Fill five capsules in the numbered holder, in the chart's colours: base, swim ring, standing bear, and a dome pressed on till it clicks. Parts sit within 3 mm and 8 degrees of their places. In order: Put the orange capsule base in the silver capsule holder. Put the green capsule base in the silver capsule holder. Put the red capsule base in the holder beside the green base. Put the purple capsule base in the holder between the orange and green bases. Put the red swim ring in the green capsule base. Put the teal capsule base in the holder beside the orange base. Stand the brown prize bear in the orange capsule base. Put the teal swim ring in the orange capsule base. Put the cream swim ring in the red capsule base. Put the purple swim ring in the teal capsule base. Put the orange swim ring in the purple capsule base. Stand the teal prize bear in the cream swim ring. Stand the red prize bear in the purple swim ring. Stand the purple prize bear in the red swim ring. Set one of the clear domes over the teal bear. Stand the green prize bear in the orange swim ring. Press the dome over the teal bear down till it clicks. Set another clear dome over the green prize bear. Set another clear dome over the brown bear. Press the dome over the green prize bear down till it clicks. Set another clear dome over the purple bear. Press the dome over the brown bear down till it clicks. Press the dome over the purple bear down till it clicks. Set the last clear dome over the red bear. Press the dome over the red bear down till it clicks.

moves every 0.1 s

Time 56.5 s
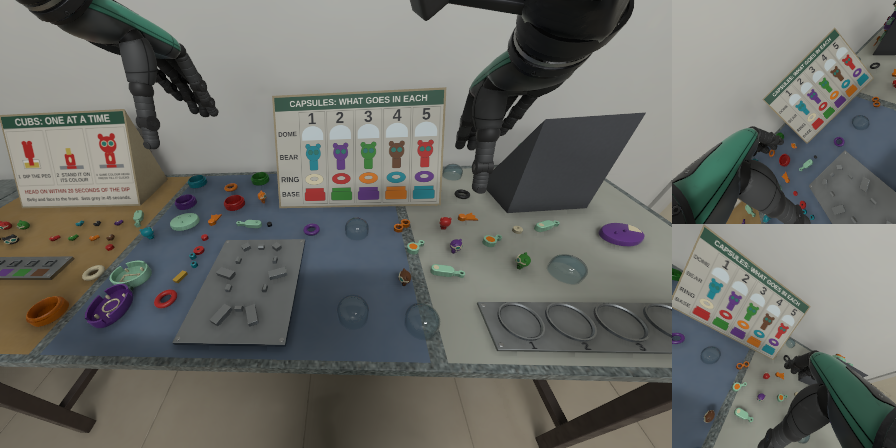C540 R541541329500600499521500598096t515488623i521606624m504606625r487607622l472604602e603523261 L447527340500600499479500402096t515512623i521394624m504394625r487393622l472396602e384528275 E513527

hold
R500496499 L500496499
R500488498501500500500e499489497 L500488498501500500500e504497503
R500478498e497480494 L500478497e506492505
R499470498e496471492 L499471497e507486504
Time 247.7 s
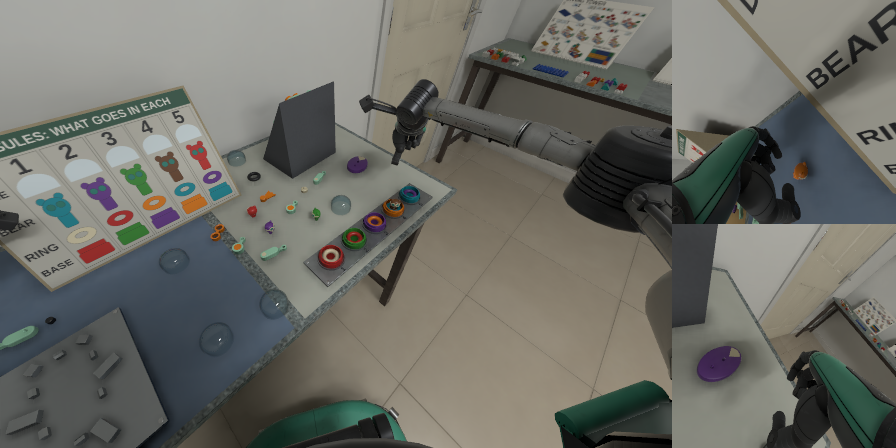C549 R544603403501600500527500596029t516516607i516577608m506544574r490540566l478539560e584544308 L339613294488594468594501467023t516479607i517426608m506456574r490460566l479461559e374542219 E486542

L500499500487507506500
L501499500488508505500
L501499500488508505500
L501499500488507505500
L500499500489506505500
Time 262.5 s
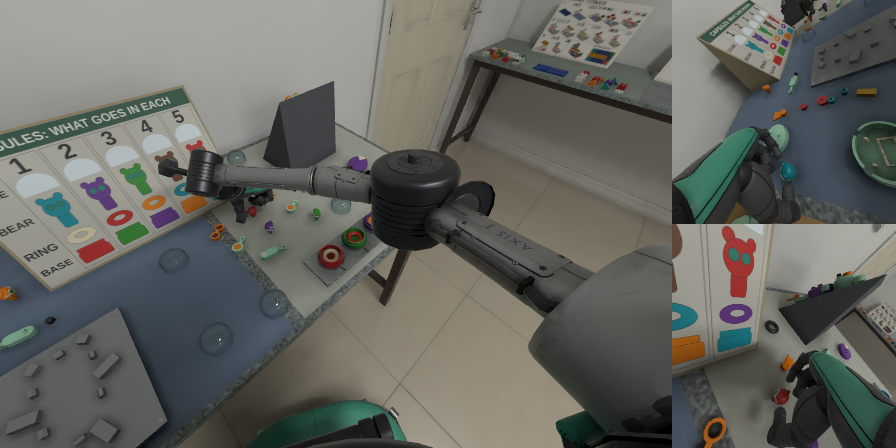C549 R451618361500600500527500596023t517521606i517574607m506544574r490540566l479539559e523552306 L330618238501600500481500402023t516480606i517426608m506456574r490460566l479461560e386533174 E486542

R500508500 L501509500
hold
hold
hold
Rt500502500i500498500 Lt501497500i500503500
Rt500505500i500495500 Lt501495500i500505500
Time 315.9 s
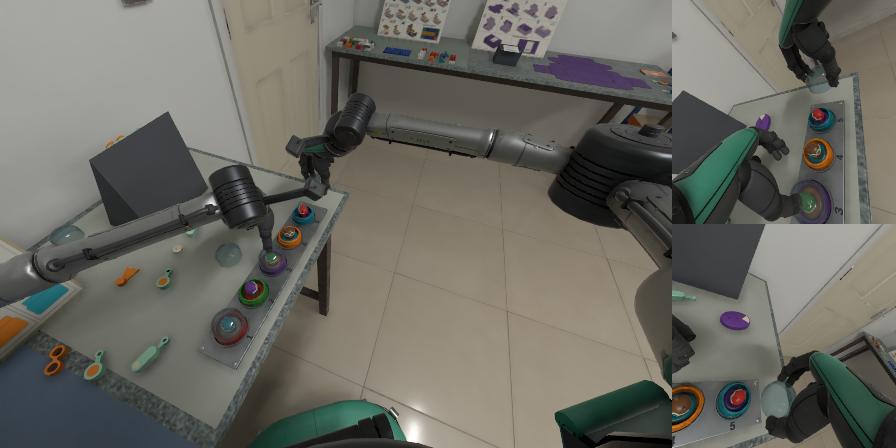C549 R490600369500600500444500583048t515513625i524576625m506576625r490542558l478541553e580544310 L468605333501600498532498405056t515489624i524418626m506418625r490460566l478461559e401561266 E486542

L500496499
L500496499
L500497500t499500500
Rt500508499 L500499500t498501500
hold
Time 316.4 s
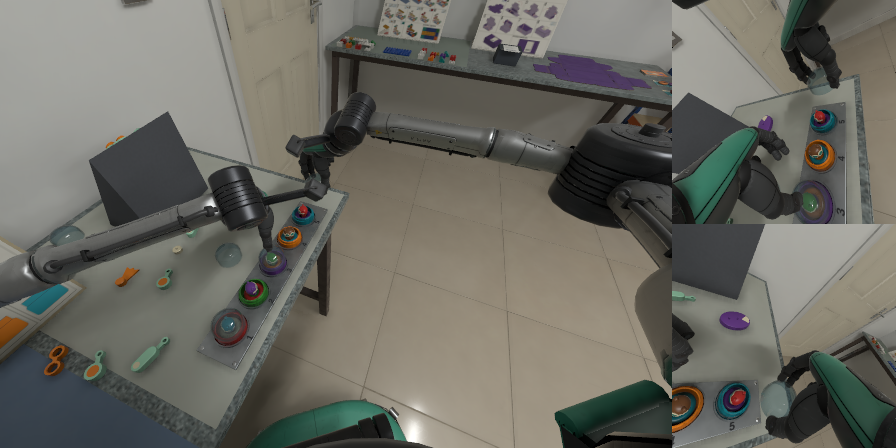C549 R490599369500600500444500583048t515513625i524576625m506576625r490542558l478541553e580544310 L467604333500600500532500405055t516488625i524418626m506418625r490460566l478461559e401560266 E486542

hold
L496492498500499500500
L488485496500498500500e491491497
L473487493500492500500e484490490
L459495489500486500500
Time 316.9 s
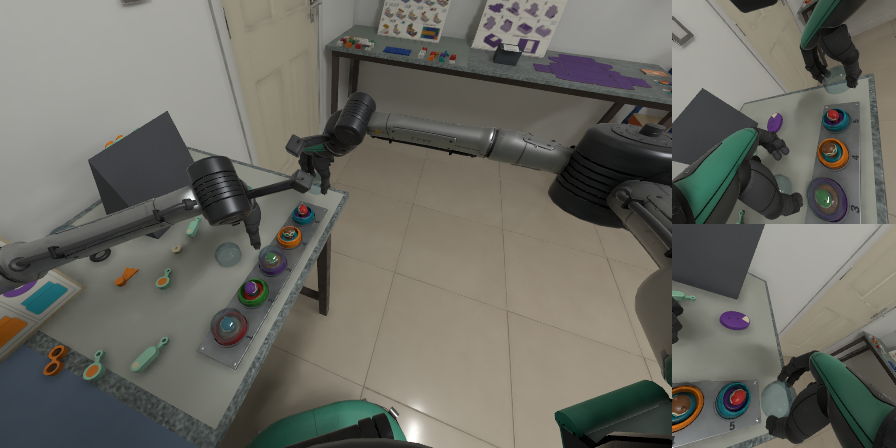C549 R490599369500600500444500583048t515513625i524576625m506576625r490542558l478541553e580544310 L460600331500600500539500408055t515488625i524418626m506418625r490460566l478461559e397558264 E486542

L449499486500482500500
R499500498 L444500484500481500500
R495500492500499500500 L442499484500481500500e475492469
R491500483 L442499484500482501500e477489469
R484500471500497500500 L442499485499482501500e480489469
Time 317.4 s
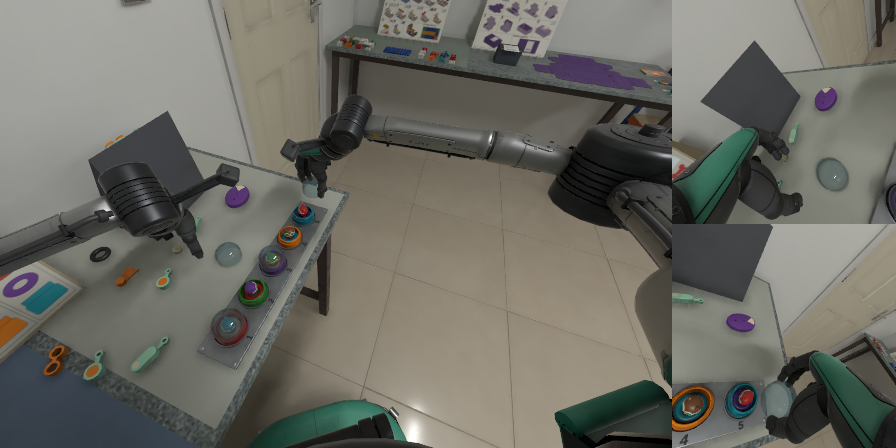C549 R489599366500600500443500582048t515513625i524576625m506576625r490542558l478541553e580544310 L435600324500600501564500423056t515488625i524418626m506418625r490460566l478461559e385555249 E486542

R478501460500496500500 L442498487499481500500e483490471
R475505455500496500500 L442493492500480500500e486489475
R476510457499496500500 L442489497500481500500e490489481
R481509467 L444483505500482500500e493489488
R487509477500498500500 L447480511500483501500e497490498
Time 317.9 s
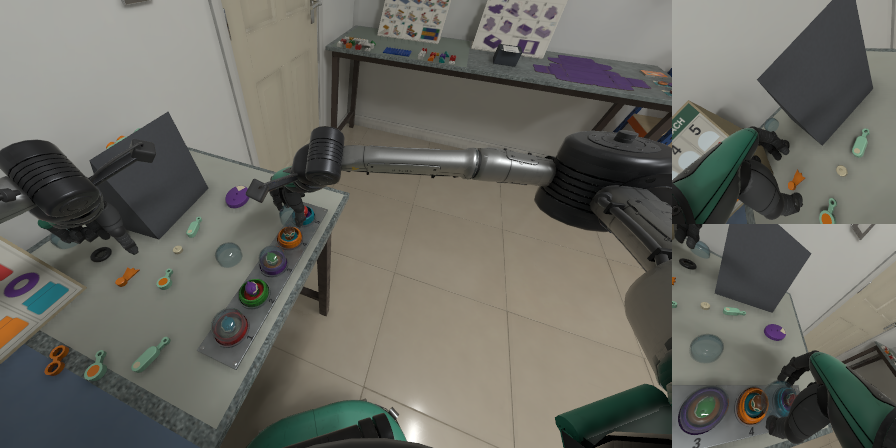C549 R477603345500600500438500578048t515513625i524576625m506576625r490542558l478541553e577546311 L403595322501600500587499451056t515488625i524418626m506418625r490460566l478461559e378549237 E486542

R494505488500499500500 L449476516500483501500
L451474519500483500500
R500500500 L452473520500483500500
L452474520500483501500
L453482520500482501500
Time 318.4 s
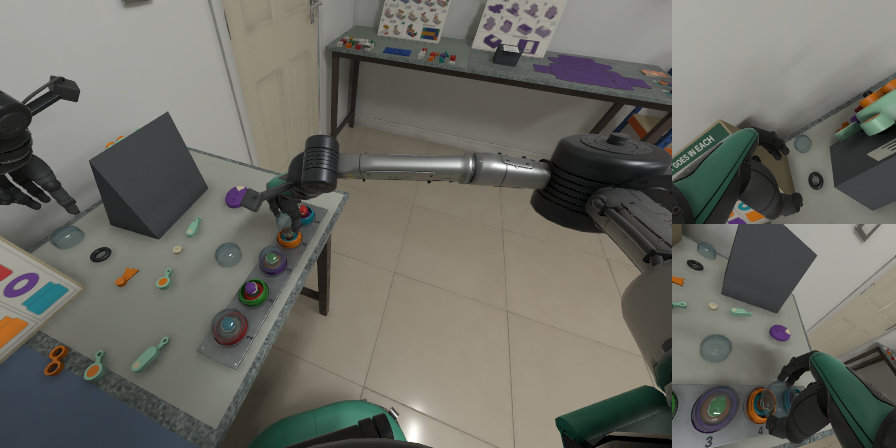C549 R476604343500600500437500578048t515513625i524576625m506576625r490542558l478541553e576547311 L377582332500600499598500479056t515488625i524418626m506418625r490460566l478461559e380546243 E486542

L454492519500482501500
L456511517500485500500
L459528515501489501500e510503517
L466544512501491501500
L474548509501492501500
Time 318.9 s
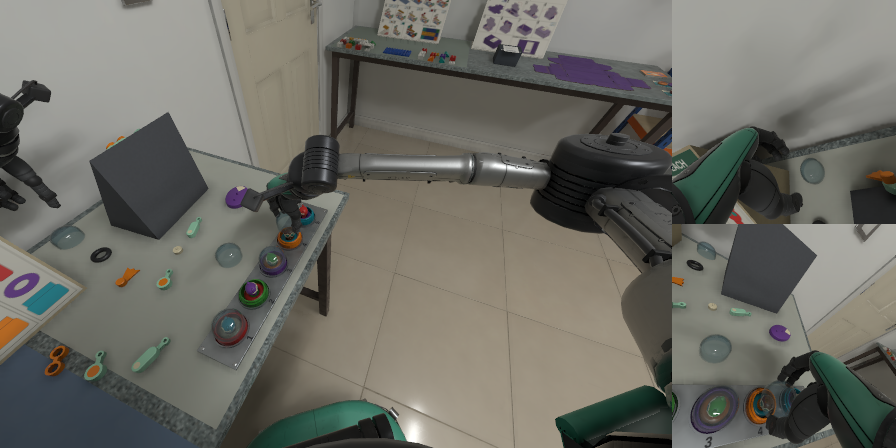C549 R476604343500600500437500578048t515513625i524576625m506576625r490542558l478541553e576547311 L357593340501600500600499502056t515488625i524417626m506418625r490460566l478461559e385546253 E486542

L482544506500494501500
L488531504500496501500
L495517502
L499506500
hold
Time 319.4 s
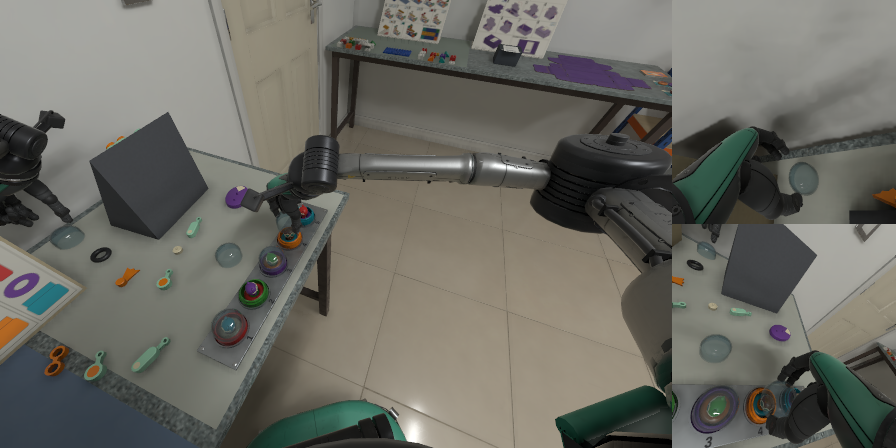C549 R476604343500600500437500578048t515513625i524576625m506576625r490542558l478541553e576547311 L353604341500600499600500507056t515488625i524418626m506418625r490460566l478461559e389551258 E486542

hold
R499508497 L499507499t500504500i500497500m500497500
R498516495 L498515499t500506500i500495500m500495500
R498518496 L498525498
R500514498 L499529499
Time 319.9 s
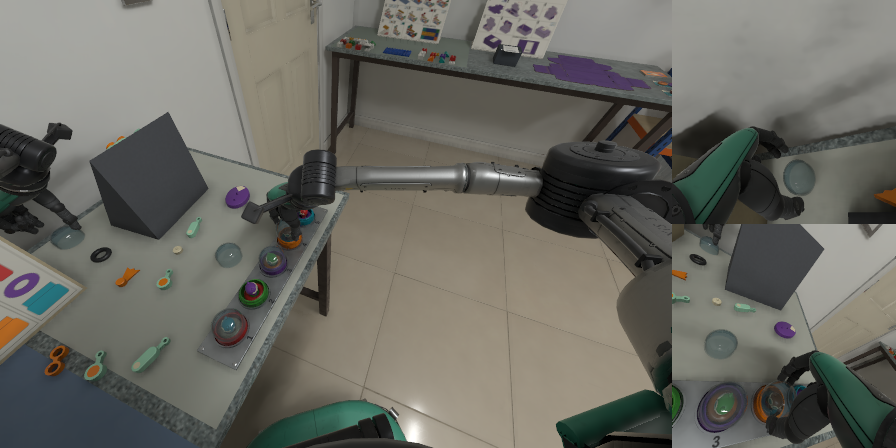C549 R476609342500600500437500578048t515513625i524576625m506576625r490542558l478541553e575549310 L352611341500600499600500507065t515493625i524413626m506413625r490460566l478461559e390553258 E486542

R500511500 L499526499
R500509500 L500518500
R500505500 L500509500
hold
L500500499
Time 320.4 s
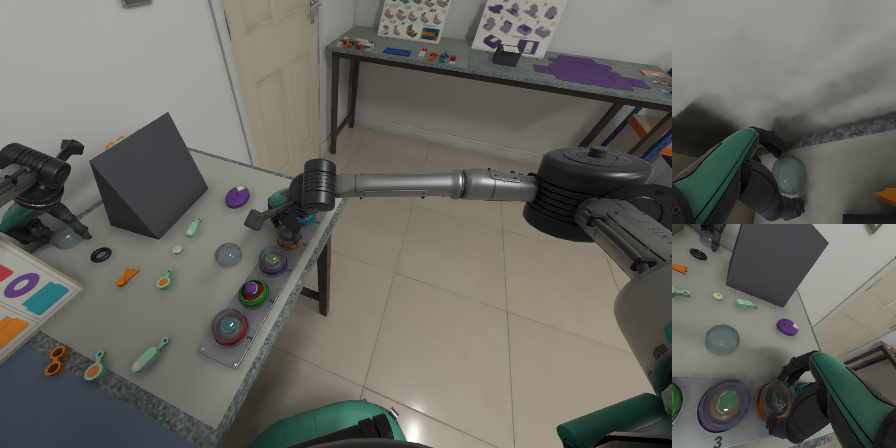C549 R475613342500600500437500578048t515514625i524576625m506576625r490542558l478541553e575551310 L352618341500600500600500507066t515494625i524413626m506413625r490460566l478461559e392556259 E486542

hold
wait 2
Rt500503500i499498500m500499500 Lt500497500i500504500m500505500
Rt500499500i500499500m500499500
Ri500501500m500501500 Li500504500m500505500
Rt500498500i500502500m500502500 Lt500497500i500504500m500505500
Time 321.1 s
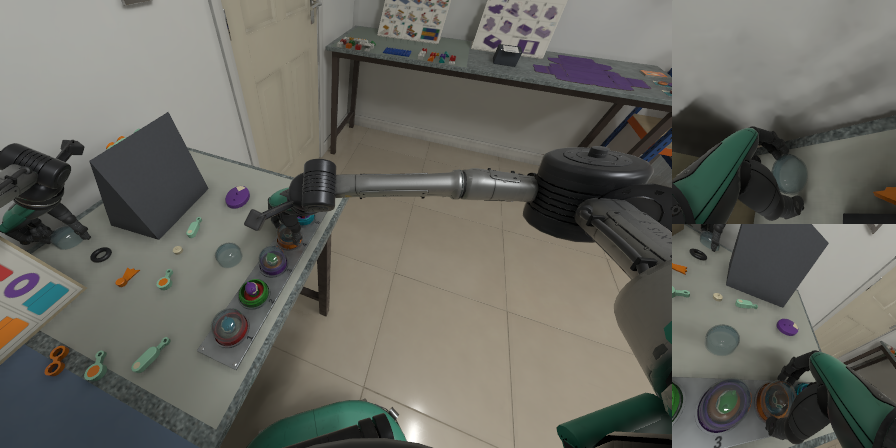C549 R475613342500600500437500578050t515512625i524576626m506577625r490542558l478541553e575551310 L352618340500600500600500507060t515492625i524416626m506418625r490460566l478461559e392556258 E486542

Rt500498500i500503500m500503500 Li500505500m500505500
Rt500497500i500503500m500503500 Lt500497500i500505500m500505500
Rt500498500i500504500m500503500r500499501l500500501 Lt500497500i500505500m500505500
Rt500501500m500503500r500500502l500499504 Lt500497500i500505500m500505500
Rr500497504 Lt500501500i500506500m500505500
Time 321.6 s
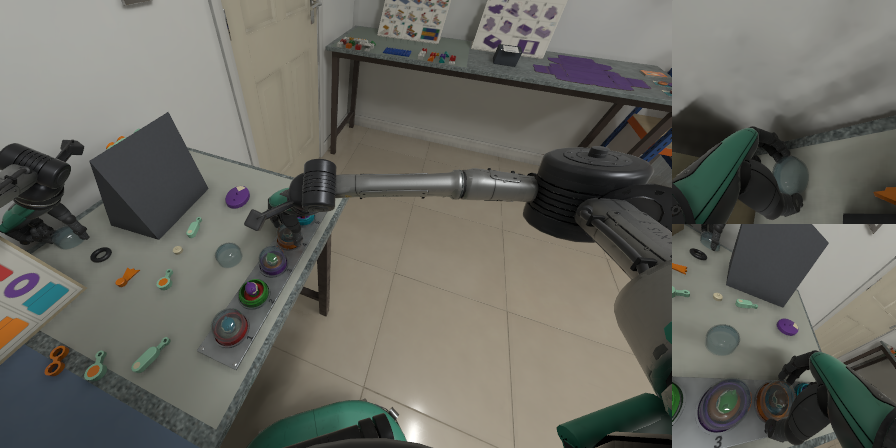C549 R476613342500600500437500578057t515510625i524581626m506581625r490542559l478541554e575551310 L352618340500600500600500507050t515489625i524423626m506424626r490460566l478461559e392556258 E486542

Rr500497504l500500503 Li500506500m500500499
Rr500498504l500500502 Lt500496499i499501499m500501499
Lt500491499i499501499m500502499r500500497l501500498
R500495500r500501503l501499502 Lt500490499
R500485500l501499502 Li500503500m500504500r500500497l501500497
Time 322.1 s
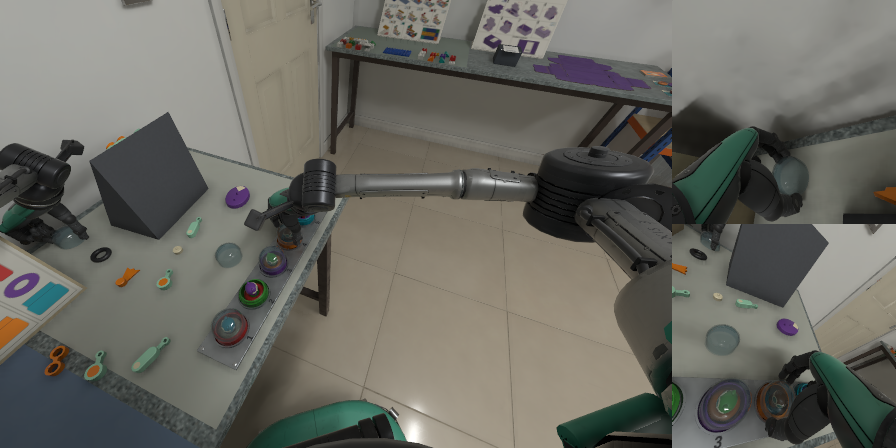C549 R476612342500600500437500578056t515511625i524582626m506582625r490539564l478540558e575551310 L352618340500600500600500507048t515488624i524425625m506425625r490460564l479461558e392556258 E486542

R498479503 Lt500493500i500504500r500500497
R495479508 Lr500500497l500500498
R491485513 Lm500504499r500500497l500500498
R488493515
R489499514
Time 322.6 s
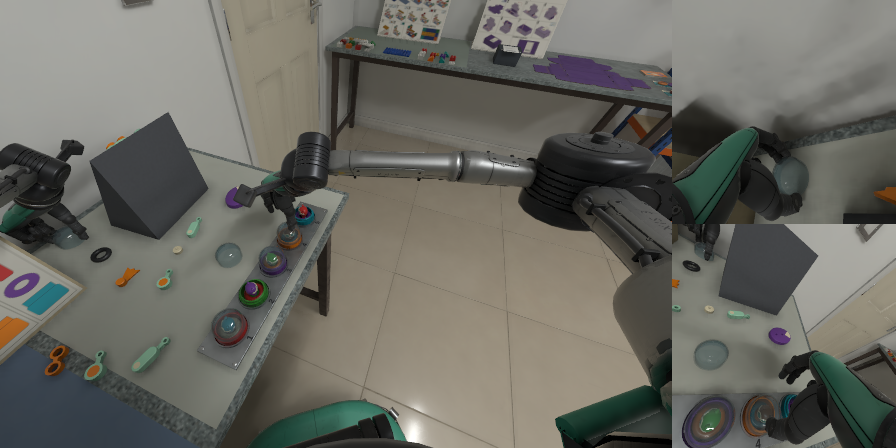C549 R472604347500600500437500578056t515511625i524582626m506582625r490540566l479539560e572547312 L352618340500600500600500507048t515488624i524425626m506426625r490460560l479461554e392556258 E486542

R493504509 Lr500499499l500499499
R497508504
R499511500
R501514499 Lt501493499r499499499l500499499
R502519500t501502500
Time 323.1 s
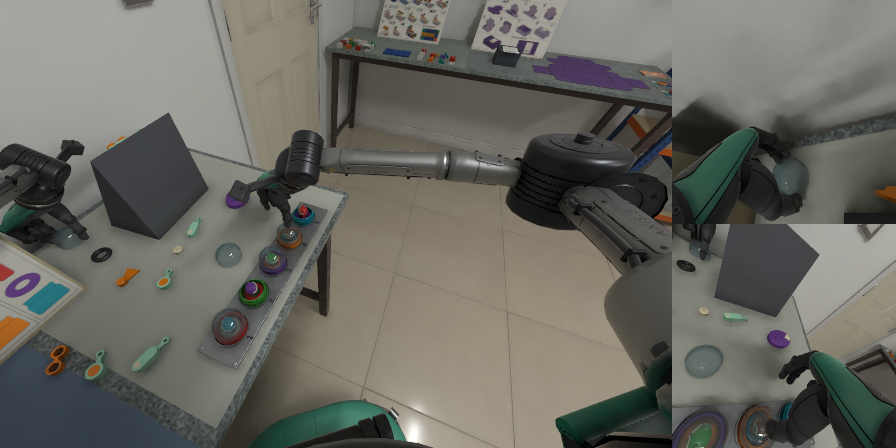C549 R470606350500600500437500578058t514509624i524582626m506582625r490540566l479539560e569548313 L352618341500600500600500507048t515488624i524425626m506426625r490459559l479459553e392556259 E486542

R502521500
R502521500t502503500
R503517499t503504501
R504511500t504505501
R503506500
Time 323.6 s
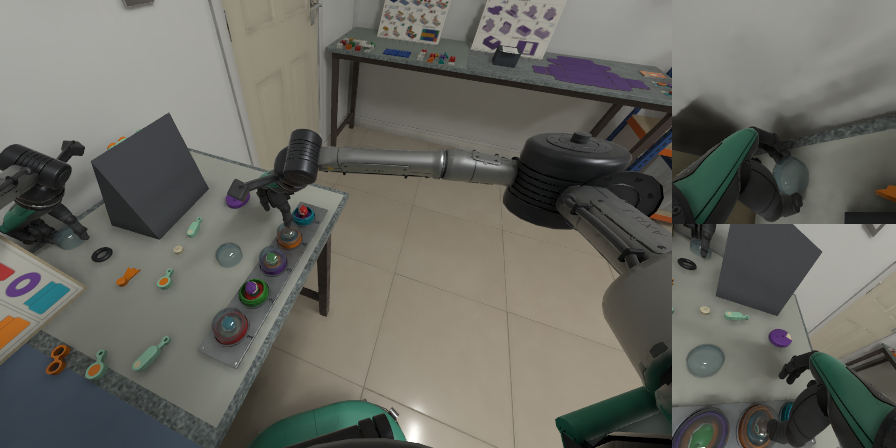C549 R470606350501600498437502578057t513510624i524582626m506582625r490540566l479539560e568548313 L352618341500600500600500507048t515488624i524425626m506426625r490458558l478459553e392556259 E486542

R502502500t504504501
R501499500
R501497500t503503501
R500496500
Rt500499500
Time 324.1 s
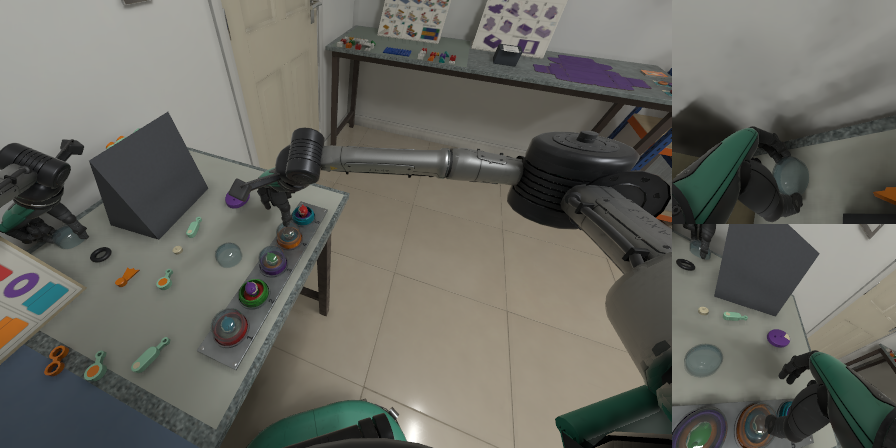C549 R470605349500600499437501578053t517514625i524582626m506582625r490540566l479539560e569548312 L352618340500600500600500507048t515488624i524425626m506426625r490458558l478459553e392556258 E486542

Rt498498500
hold
L500500500
hold
hold
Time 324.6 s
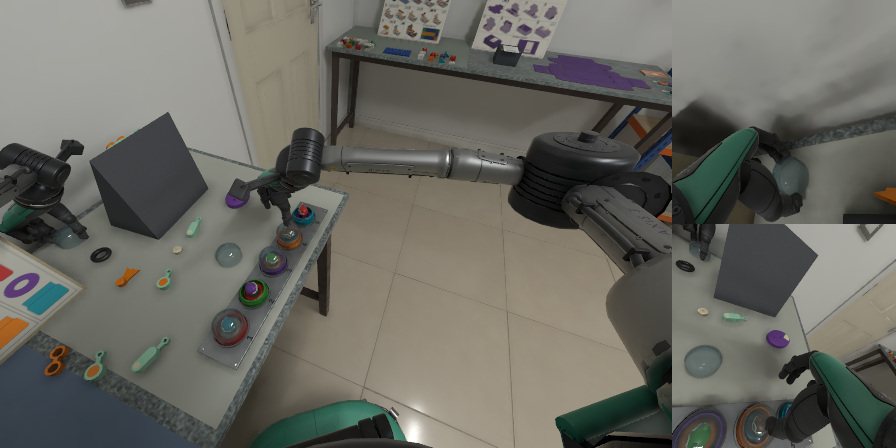C549 R470605349500600500437500578055t515512625i524582626m506582625r490540566l479539560e570548312 L352618341500600500600500507048t515488624i524425626m506426625r490458558l478459553e392556258 E486542

R500500499
hold
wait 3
R501498500 L500498500
R505492500 L500489500
R513486500 L501477499
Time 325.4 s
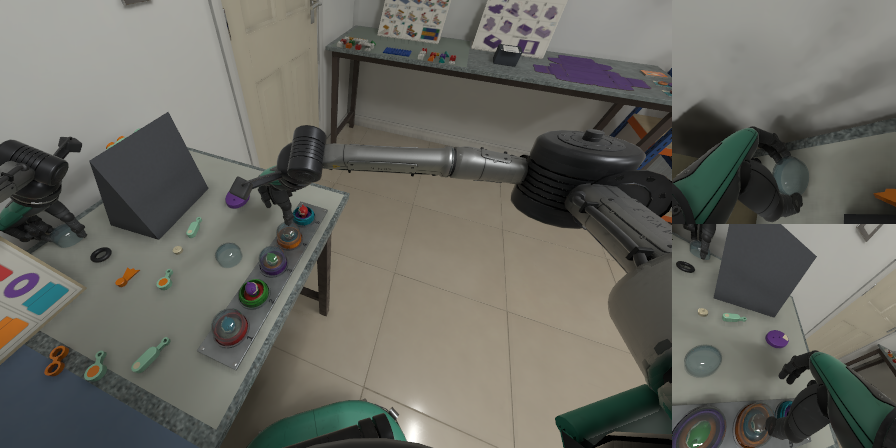C549 R472603349500600500437500578055t515512625i524582626m506582625r490540566l479539560e570547312 L352615340500600500600500507048t515488624i524425626m506426625r490458558l478459553e392556258 E486542

R530488500 L505462498e489485493
R547495500 L513453496500501500500e487484490
R557500500 L528461492500505501500e485489483
R559500500 L544477488500510500500e485496478
R559500500 L554492484500512500500e487500478
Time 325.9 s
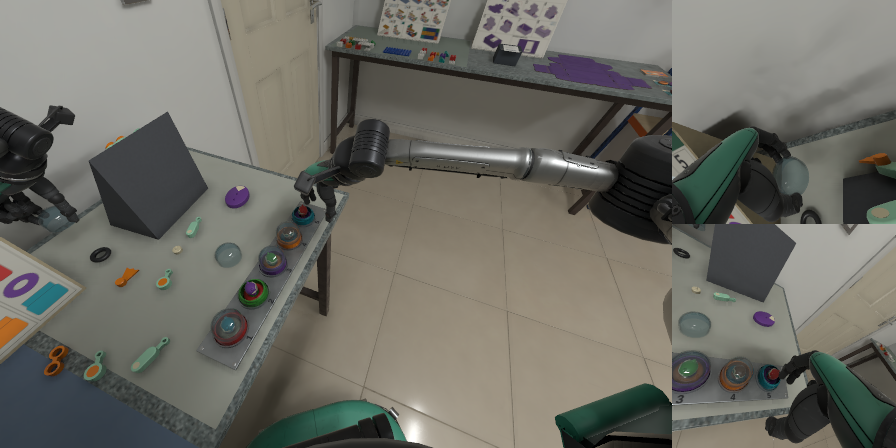C549 R496601349499600500437500578055t515512625i524582626m506582625r490540566l479539560e590544305 L365599337499600500600501498048t516488624i524425626m506426625r490458558l478459553e385550251 E486542

R559500500 L557498483500512500500
R558501500 L558501483499512499500
R558501500 L559501483499512499500
R558500501 L559501483499512499500
R555499501 L559501484499512499500
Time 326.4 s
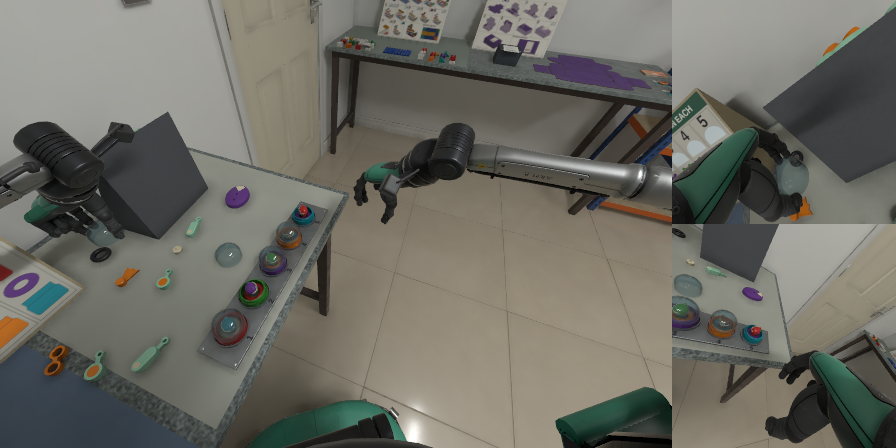C549 R526601350499600500437500578055t515512625i524582626m506582625r490540566l479539560e611540288 L394599328499600500597501478048t516488624i524425626m506426625r490458558l478459553e382552244 E486542

R544499500 L559501484499512499500e503504504
R531500500 L559501484500512500500e504504507
R516500500 L559501483500512500500e507506510
L559501484499512499500e510509513
L559501484499512499500e512509516
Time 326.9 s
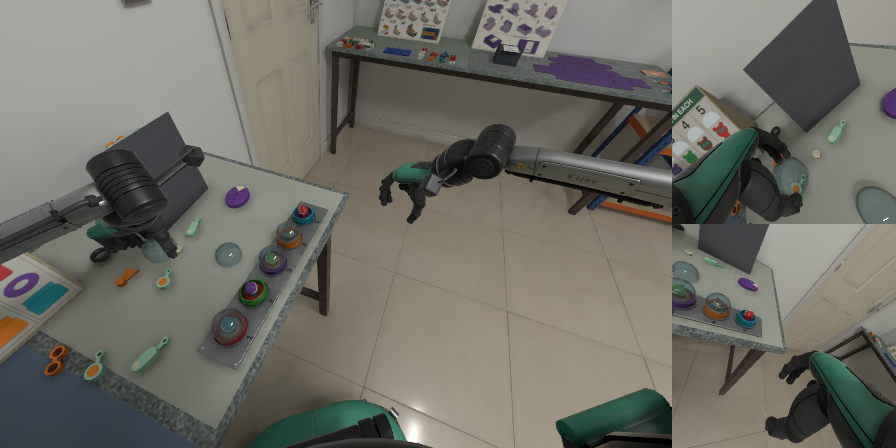C549 R537601350499600500437500578055t515512625i524582626m506582625r490540566l479539560e617538278 L424599320500600500591501458048t516488624i524425626m506426625r490458558l478459553e385555248 E486542

L558501484499512499500e515509519
L558501484500513500500e515500523
R500500500 L557501484500513500500e515489528
L555504484500512499500e518483531
L552508485499510499500e521483532
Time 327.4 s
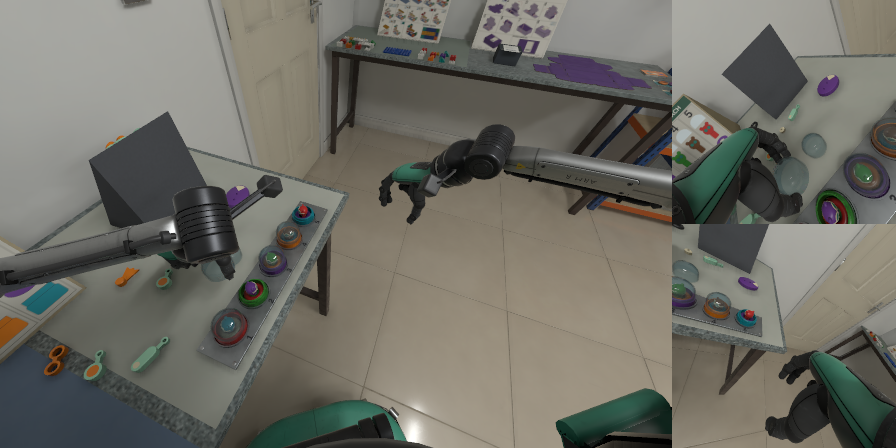C549 R537601350500600500437500578055t515512625i524582626m506582625r490540566l479539560e617538279 L452600311500600501580501439048t516488624i524425626m506426625r490458558l478459553e393553261 E486542

L542510488499507499500e521486527
L530509491499505500500e517490520
L515505495e509494510
hold
L500500500
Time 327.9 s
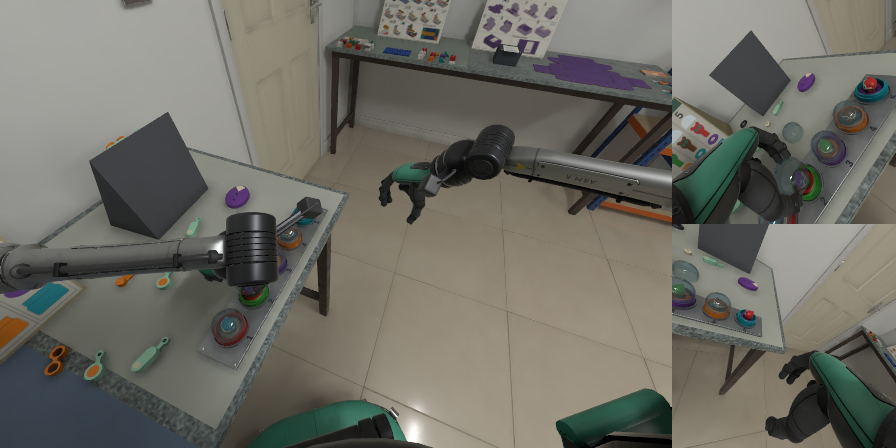C549 R537601350500600500437500578055t515512625i524582626m506582625r490540566l479539560e617538279 L463603308499600500576500435048t516488624i524425626m506426625r490458558l478459553e400549270 E486542

hold
L500501500
L500509500e499497501
L500517499e500495502
L500518499e501498502
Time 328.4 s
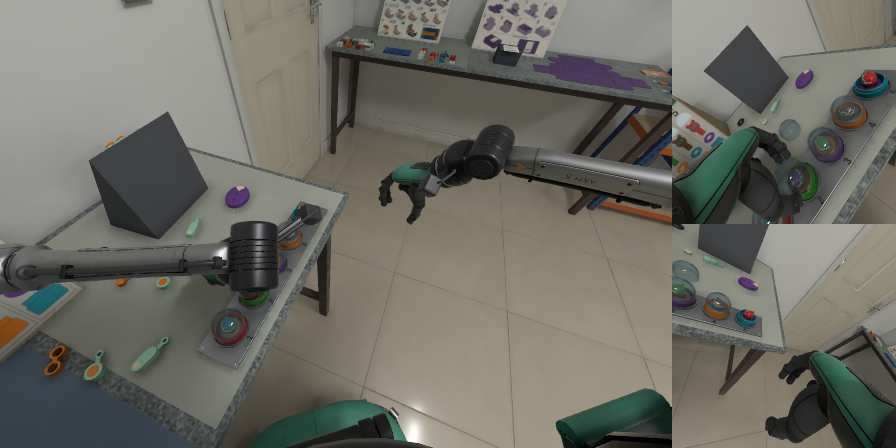C549 R537601350500600500437500578055t515512625i524582626m506582625r490540566l479539560e617538279 L463608308500600500576500435048t516488624i524425626m506426625r490458558l478459553e400548270 E486542

L500514499
L500511499
L500508500
L500505500
hold
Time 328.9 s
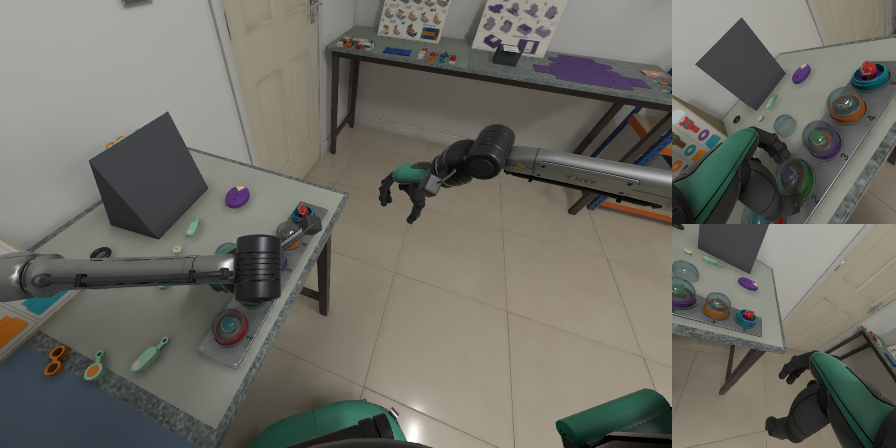C549 R537601350500600500437500578055t515512625i524582626m506582625r490540566l479539560e617538278 L463612308500600500576500435048t516488624i524425626m506426625r490458558l478459553e401550270 E486542

hold
hold
hold
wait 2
Lt500494500i500502500
Lt500498500i500501500m500502500
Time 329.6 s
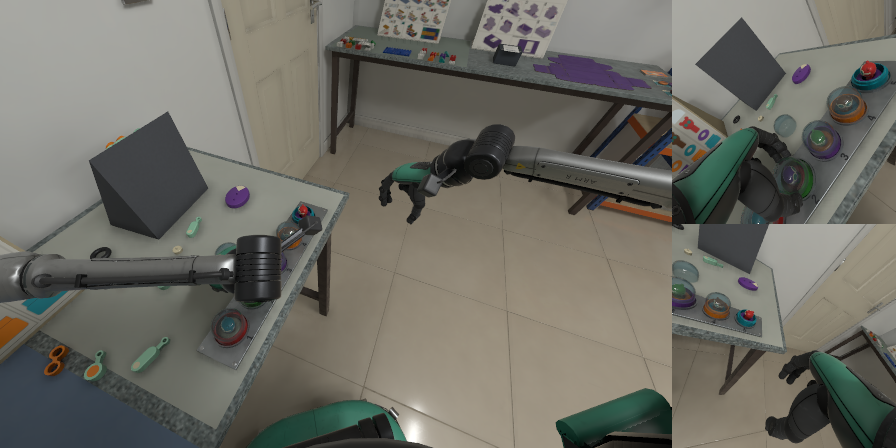C549 R537601350500600500437500578055t515512625i524582626m506582625r490540566l479539560e617538278 L463612308500600500576500435048t515488624i524425626m506426625r490458558l478459553e401550270 E486542

Lt500501500i500499500m500499500
Lt500501500i500499500
Lt500502500i500498500m500498500
Lt500502500i500498500m500498500
Lt500504500i500496500m500496500
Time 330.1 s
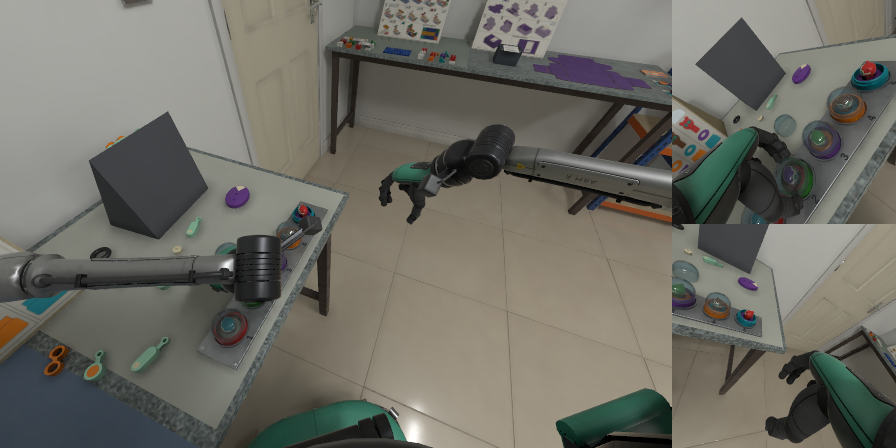C549 R537601350500600500437500578055t515512625i524582626m506582625r490540566l479539560e617538278 L463612308500600500576500435052t515491624i524423626m506424625r490458558l478459553e401550270 E486542

Lt500502500i500495500m500495500r500500502l500501501
Lt500499500i500495500m500495500r500502503l501502503
Lt500496500r501502504l500501503
L500499500r501502503
L500492500r500500502l500500502
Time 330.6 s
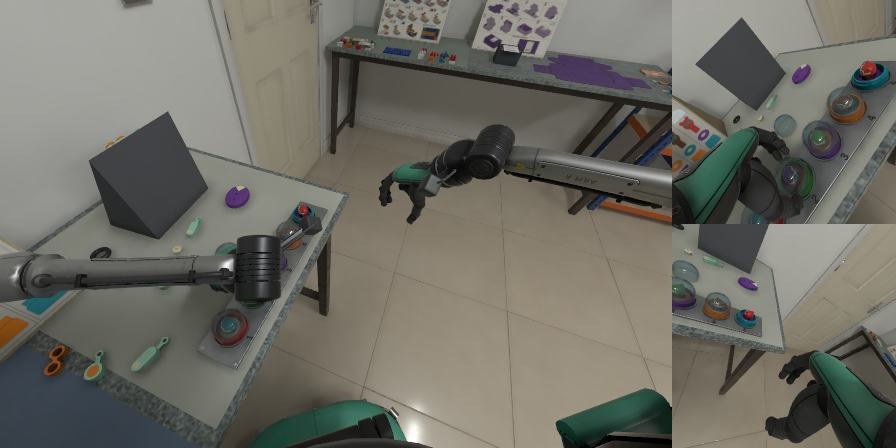C549 R537601350500600500437500578055t515512625i524582626m506582625r490540566l479539560e617538278 L463612308500600500576500435057t515490624i524417626m506418625r490460562l478460556e401550270 E486542

L500483500r500500502e497487502
L497478503l500500502e496477503
L493479506500501500500r500500502e494477500
L488486510l500500502e491485495
L485494513r500499502l501501502e490493493
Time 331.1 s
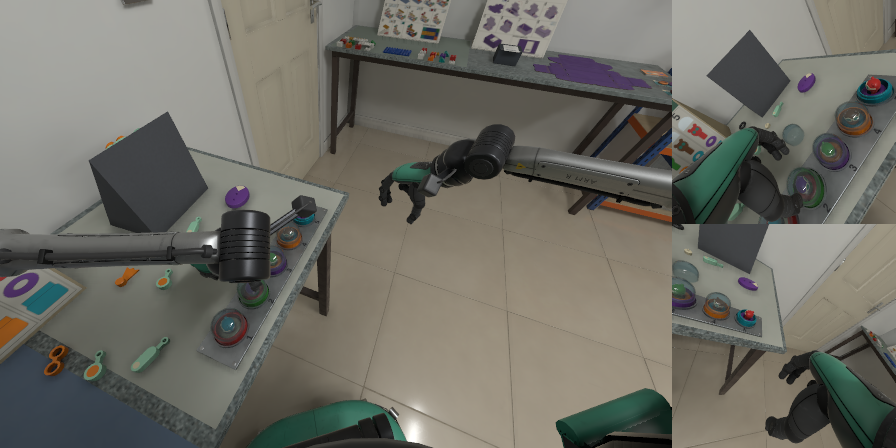C549 R537601350500600500437500578055t515512625i524582626m506582625r490540566l479539560e617538278 L460604310499600500575500434056t515489624i524417626m506418625r490460565l478460558e398542270 E486542

L488502511e492498494
L493507506e496501497
L498509502
L499511500
L499514499
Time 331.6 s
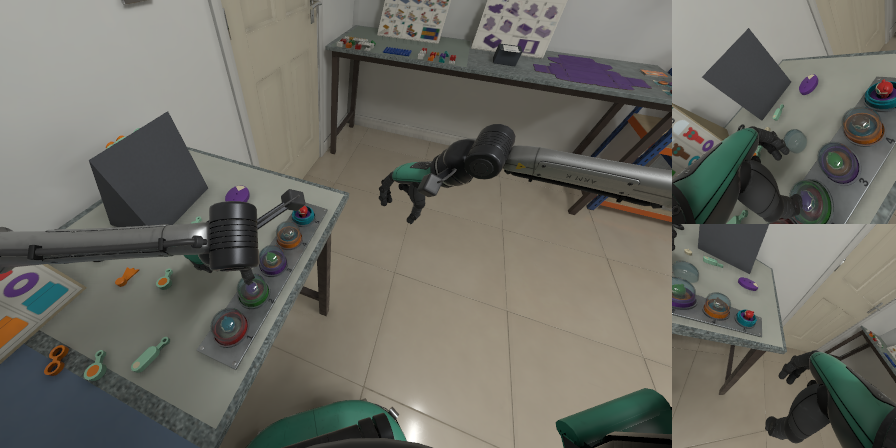C549 R537601350500600500437500578055t515512625i524582626m506582625r490540566l479539560e617538279 L457605314500600500575500434057t514490624i524417626m506418625r490460566l479461560e396541269 E486542

L499519499
L499519499t501498501
hold
L499513497t503497502
L499507497t504497502
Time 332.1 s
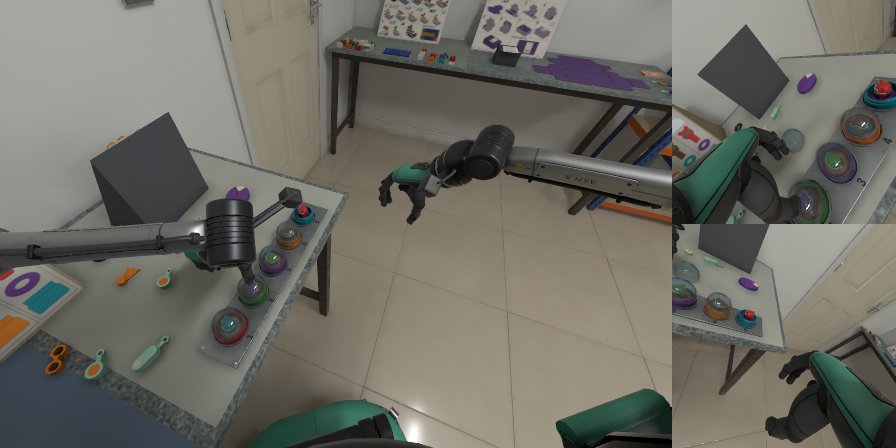C549 R537601350500600500437500578055t515512625i524582626m506582625r490540566l479539560e617538279 L457606314503600499575497434057t513490624i524417626m506418625r490460566l479461560e396542268 E486542

L499503498t504497502
L499500499
L500498499
L500495499
hold
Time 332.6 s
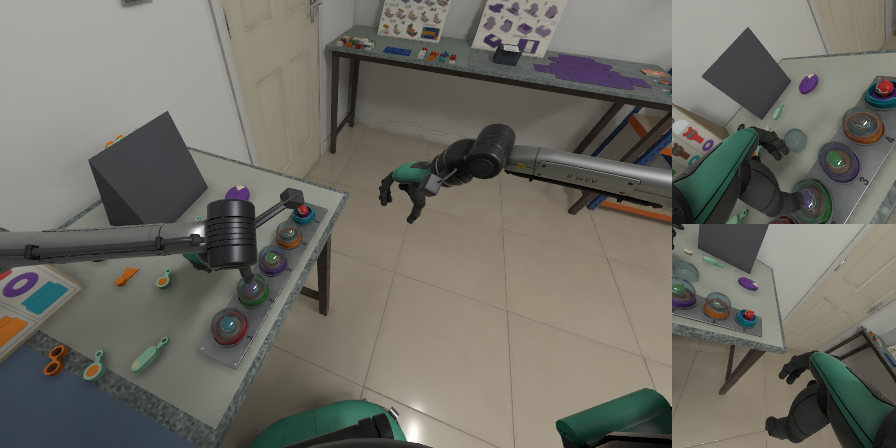C549 R537600350500600500437500578055t515512625i524582626m506582625r490540566l479539560e617537278 L457604313500600499575499434055t517487626i524417626m506418625r490460566l479461560e396542268 E486542

L500497500t499501499
hold
Lt498502499
hold
L499495502
L497489504
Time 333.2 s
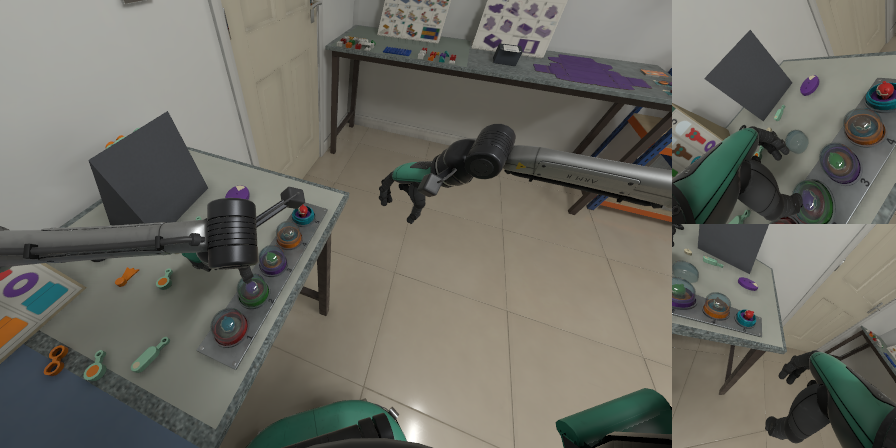C549 R537601350500600500437500578055t515512625i524582626m506582625r490540566l479539560e617538278 L457603313499600500575500434056t515489624i524417626m506418625r490460566l479461560e396541268 E486542

L490491513500504500500e492490494
L483498522500510500500e486490488
L477505530500514500500e483493484
L475507533500516500500e485496484
L478507528500513500500e488497487
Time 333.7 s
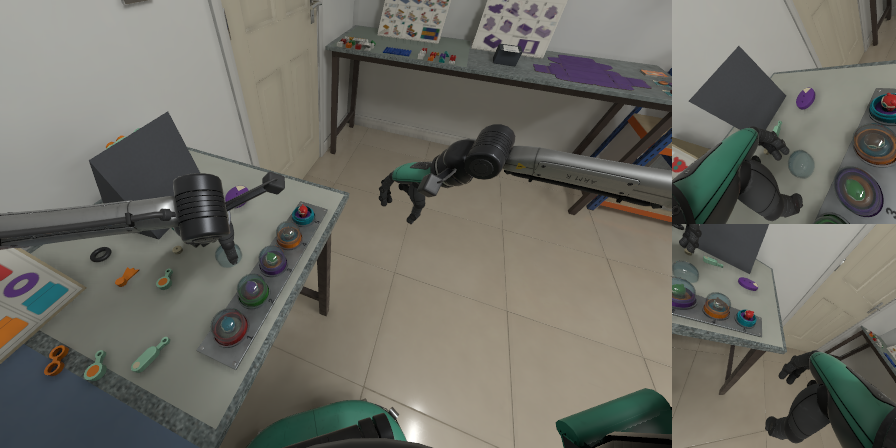C549 R537601350500600500437500578055t515512625i524582626m506582625r490540566l479539560e617538279 L448603325499600499563500422056t515489624i524417626m506418625r490460566l479461560e391538263 E486542

L484505520501509500500
L492503511501505500500
hold
hold
hold
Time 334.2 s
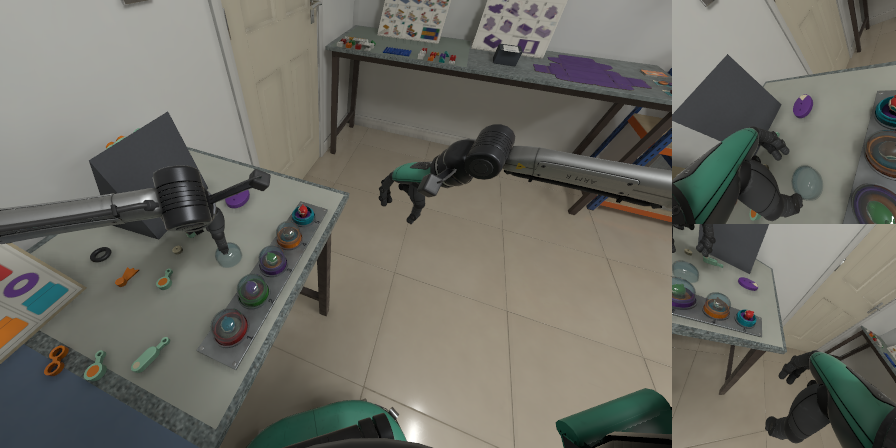C549 R537601350500600500437500578055t515512625i524582626m506582625r490540566l479539560e617538278 L444604331499600500556500417056t515489624i524417626m506418625r490460566l479461560e389537261 E486542

hold
L501507498t500502500i500499500m500498500
L503515498t500505500i500495500m500495500
L503524498
L502528499
L501526499
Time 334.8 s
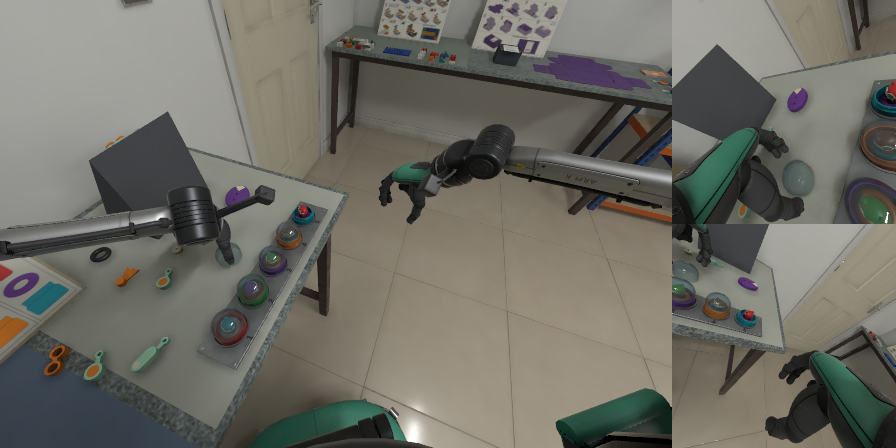C549 R537601350500600500437500578055t515512625i524582626m506582625r490540566l479539560e617538278 L445613330499600500556500417065t515493624i524413626m506413625r490460566l479461560e390542262 E486542

L500518499e503505502
L500509499
L500503500
hold
hold
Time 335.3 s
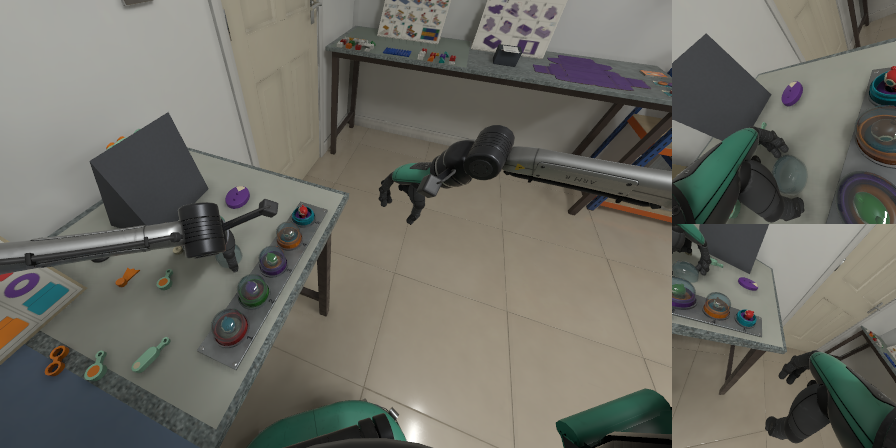C549 R537601350500600500437500578055t515512625i524582626m506582625r490540566l479539560e617538279 L445618330499600500556500417066t515494624i524413626m506413625r490460566l479461560e391543263 E486542

Lt500497500i499501500m500503500
Lt500495500i499504500m500505500
Lt500495500m500505500
Lt500495500i500504500m500505500
Lt500496500i500504500m500505500
Lt500496500i500504500m500505500
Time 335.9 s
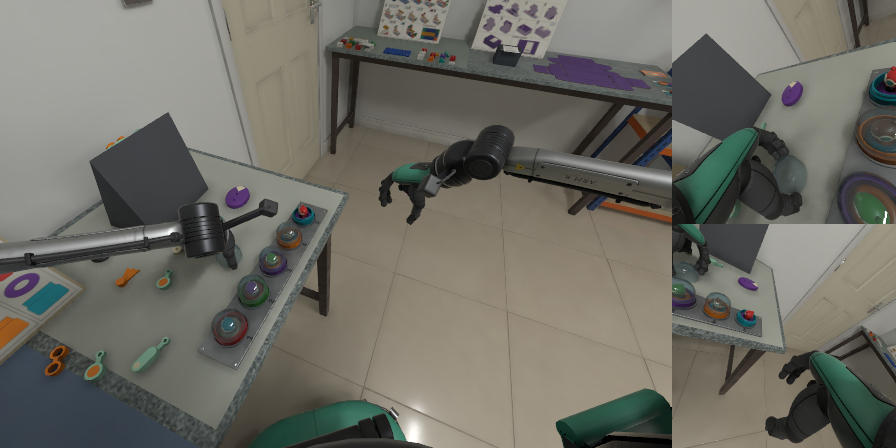C549 R537601350500600500437500578055t515512625i524582626m506582625r490540566l479539560e617538279 L445618330499600500556500417052t515487624i523418626m506421625r490460566l479461560e391543263 E486542

Lt500496500i500504500m500505500
Lt500501500i500505500m500501500
Li500505500
Li500506500
Lt500496500i500501500m500502500
Lt501491499i500502499m500504499r500500497l500500498
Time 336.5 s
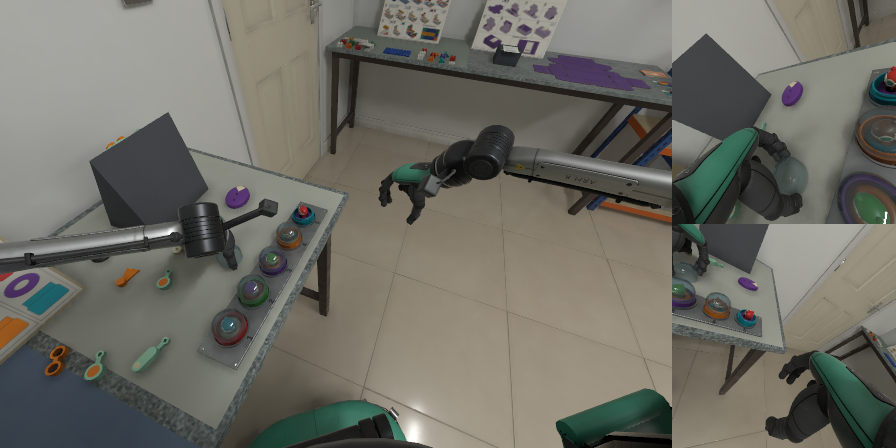C549 R537601350500600500437500578055t515512625i524582626m506582625r490540566l479539560e617538279 L445618330499600500556500417050t515488625i524423626m506423626r490460566l479461560e391543263 E486542

L500498500i500501499
L500491500i500503499m500504499l501500497
L500480500i500504499r500500497
L502466501t500493500i500504500l501499497
L507457505r500500497
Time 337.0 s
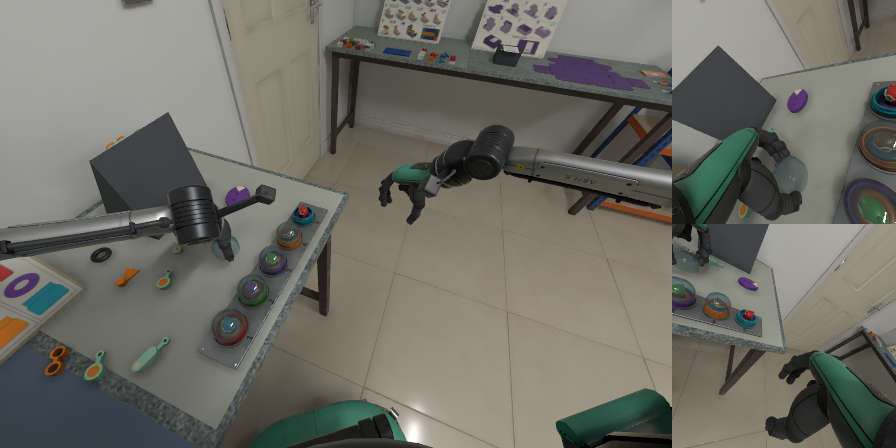C549 R537601350500600500437500578055t515512625i524582626m506582625r490540566l479539560e617538279 L445608330499600500556500417048t515486624i524423625m506423625r491460562l479461556e390541262 E486542

L519462515e512484516
L531474525r499499498l500500498e525489528
L540488532e536496534
L543496534e541501533
L543500534500500499500r500499498l500499499e544503530
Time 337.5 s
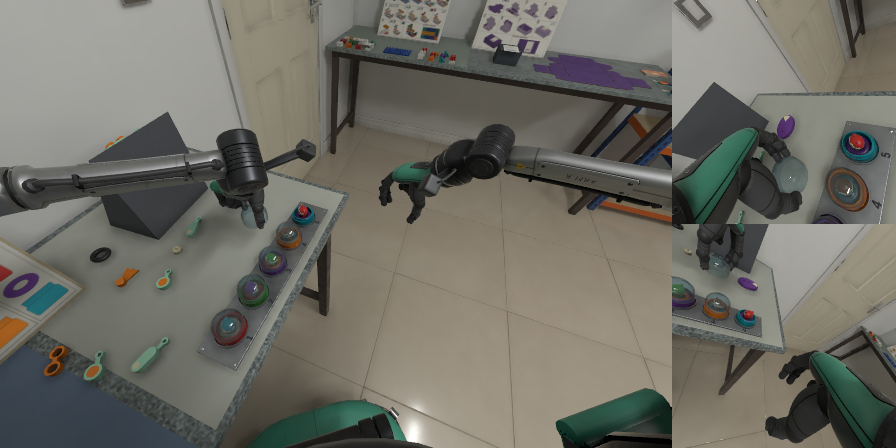C549 R537601350500600500437500578055t515512625i524582626m506582625r490540566l479539560e617538278 L462599344499600500556500417048t515486625i524423626m506423625r490459559l479460553e403536274 E486542

L542502533e546505527
L541505533e547507523
L539509531e547509519
L531511525e539508513
L521509517
